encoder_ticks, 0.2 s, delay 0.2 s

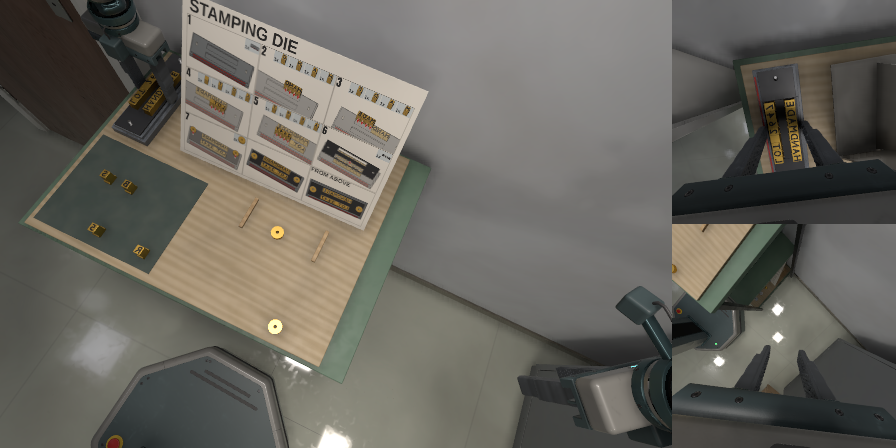R joints 99 74 -90 110 95 -97 -2, 511 -475 206, 0 1 -100, 61 -79 0, 50. L joints 96 42 -114 74 100 -71 33, 707 372 51, 0 0 -100, 6 -100 0, 65. Torso joints 731. Base. Camera 381 -155 717, 35 7 -94, 46 -88 10
3178,2895,1023,3295,3134,945,2021,50,3135,2527,745,2894,3184,1242,2423,65,731,0,0,2048

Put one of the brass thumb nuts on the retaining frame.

3177,2895,1023,3295,3134,945,2021,50,3143,2530,748,2899,3186,1232,2425,66,731,0,0,2048
